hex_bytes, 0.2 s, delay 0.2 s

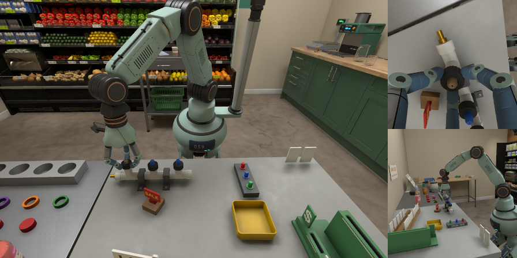R -219 409 456, 0 100 0, 75 0 67, 27, tips 0 -22 146, 19 10 146, -18 11 146. Base. Camera 499, 0 52 85, 100 -1 0

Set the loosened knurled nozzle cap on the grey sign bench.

7FF800745800800800E9C800800800800800800800800800800800800
